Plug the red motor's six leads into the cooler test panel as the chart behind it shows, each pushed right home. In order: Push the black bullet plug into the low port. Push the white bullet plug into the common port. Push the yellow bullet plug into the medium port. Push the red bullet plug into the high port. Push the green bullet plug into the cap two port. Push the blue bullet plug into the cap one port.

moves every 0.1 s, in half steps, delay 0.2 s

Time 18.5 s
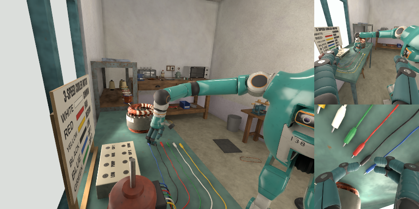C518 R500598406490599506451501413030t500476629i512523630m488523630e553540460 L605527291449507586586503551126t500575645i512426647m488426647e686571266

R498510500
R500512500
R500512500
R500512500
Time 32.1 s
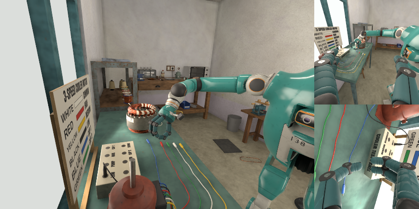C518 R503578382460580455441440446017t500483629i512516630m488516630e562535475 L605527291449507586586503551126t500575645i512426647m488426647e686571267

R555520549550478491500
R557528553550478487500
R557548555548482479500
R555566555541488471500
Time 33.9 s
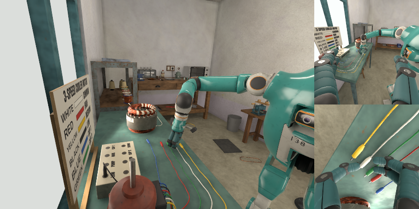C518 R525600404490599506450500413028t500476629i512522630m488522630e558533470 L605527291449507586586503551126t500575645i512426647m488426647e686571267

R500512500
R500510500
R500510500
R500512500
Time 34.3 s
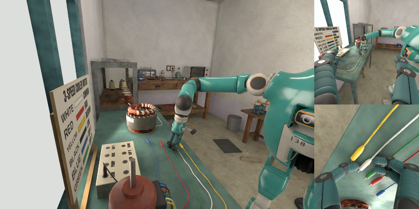C518 R525603404490599506450500413030t500475629i512523630m488523630e558535470 L605527291449507586586503551126t500575645i512426647m488426647e686571267

R500500500
Ri500501502
hold
hold
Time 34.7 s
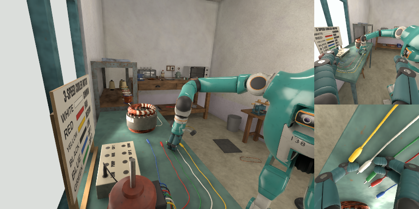C518 R525603404490599506450500413030t500475629i512523629m488523630e558535470 L605527291449507586586503551126t500575645i512426647m488426647e686571267

hold
Ri500501501
hold
hold
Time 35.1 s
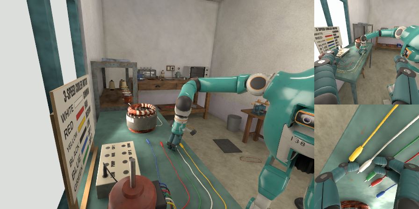C518 R524603404490599506450500413030t500475629i512523630m488523630e558535470 L605527291449507586586503551126t500575645i512426647m488426647e686571267

Rt500504500i500497501m500497500
R498500504t500505500i500496500m500495500
R498500506t500505500i500495500
R498502506i500495500m500495500
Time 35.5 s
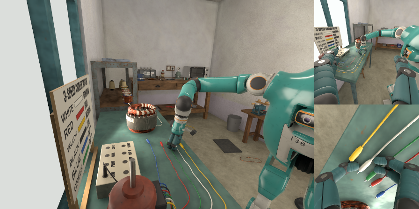C518 R524603404490599506450500413029t500476629i512522630m488522630e558535470 L605527291449507586586503551126t500575645i512426647m488426647e686571267

Rt500502500i500495500m500495500
Rt500502500i500495500
Rt500503500i500495500m500495500
Rt500504500i500495500m500495500
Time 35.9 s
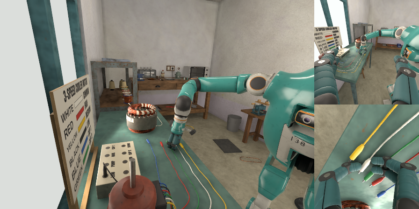C518 R524603405490599506450500413018t500481629i512517630m488516630e558535470 L605527291449507586586503551126t500575645i512426647m488426647e686571267

R500502500t500504500i500496500
Rt500504500i500496500m500495500
R500502500t500504500i500496500m500495500
R500504500t500499500i500501501
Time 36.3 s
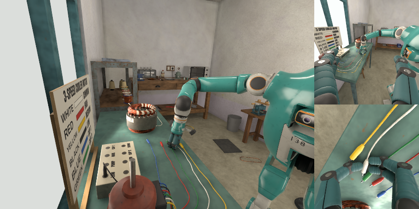C518 R524603405490599506450500413010t500485630i512511630m488511630e558535470 L605527291449507586586503551126t500575645i512426647m488426647e686571267

Rt500500499i500500501m500499500
Rt500506497i500496499m500496498
Rt500512493i500492496m500492495
Rt500516490i500488493m500489492
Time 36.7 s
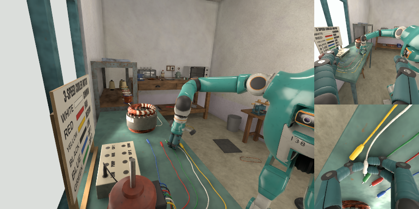C518 R524603405490599506450500413006t500485630i512510630m488508631e558535470 L605527291449507586586503551126t500575645i512426647m488426647e686571267

Rm500488493
R500502502i500489494
hold
hold
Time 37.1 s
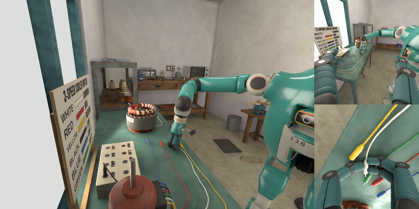C518 R524603405490599506450500413003t500488629i512508629m488508630e558535470 L605527291449507586586503551126t500575645i512426647m488426647e686571267

hold
R498478496498498508500
R492450490492496516500
R482428474481500526500
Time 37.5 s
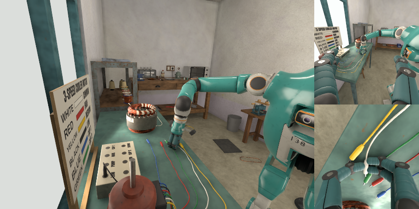C518 R524603405490599506450500413003t500488629i512508629m488508630e558535470 L605527291449507586586503551126t500575645i512426647m488426647e686571267

R471420461471508533500
R465428455463516531500
R461442453458520525500
R461454453454522519500
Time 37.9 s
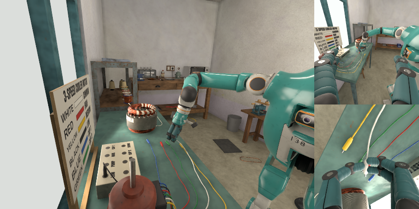C518 R520589400471596493450479416003t500488629i512508629m488508630e560525474 L605527291449507586586503551126t500575645i512426647m488426647e686571267

R459460453452522515500
R459468453452522509500
R461474455452522503500
R463478457450520499500
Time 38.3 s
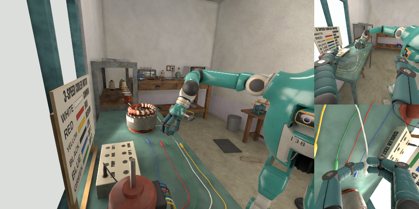C518 R511578389455583469444446438003t500488629i512508629m488508630e563522477 L605527291449507586586503551126t500575645i512426647m488426647e686571267

R465482459450520497500
R465488459450520495500
R465490459450518493500
R467492461450516491500
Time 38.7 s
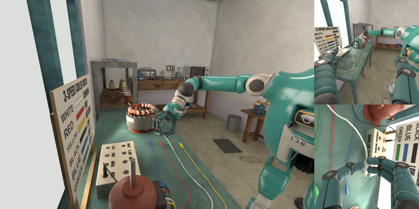C518 R503572378448568448435429472003t500488629i512508629m488508630e563535477 L605527291449507586586503551126t500575645i512426647m488426647e686571267

R467494463450514489500
R467496461450514487500
R469498459452514485500
R467502459452514483500
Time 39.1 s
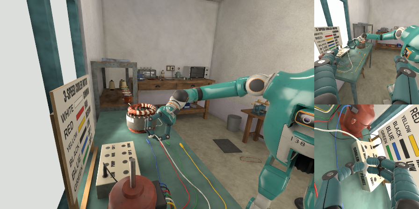C518 R495570369446549432428431508003t500488629i512508629m488508630e565553472 L605527291449507586586503551126t500575645i512426647m488426647e686571266

R465504459452514483500
R465506455452514483500
R463508453452514483500
R461516451452512481500
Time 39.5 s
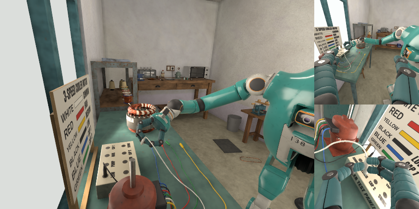C518 R486569358443527422422453542003t500488629i512508629m488508630e567572458 L605527291449507586586503551126t500575645i512426647m488426647e686571266

R461526451456512479500
R469536459470510481500
R479538470484508486500
R490524486494504492500
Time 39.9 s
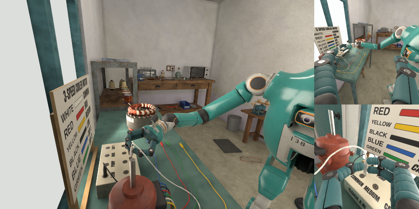C518 R479572348439510421421480559003t500488629i512508629m488508630e568580445 L605527291449507586586503551126t500575645i512426647m488426647e686571266

R498508498
R500502502
hold
hold
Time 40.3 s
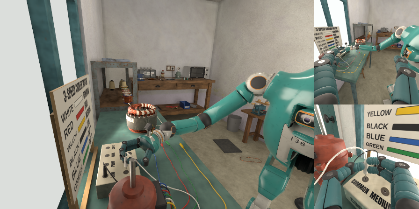C518 R476577344437508423422491562003t500488629i512508629m488508630e568582439 L605527291449507586586503551126t500575645i512426647m488426647e686571266

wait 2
R500502500
R498506498500502498500
R498510498498502498500
R500510500
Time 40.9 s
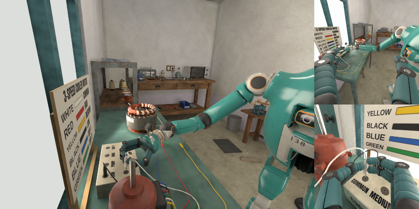C518 R476578344437509423422491562003t500488629i512508629m488508630e569583438 L605527291449507586586503551126t500575645i512426647m488426647e686571267

R500512502
R500510502
R500510500
R500514500502500498500
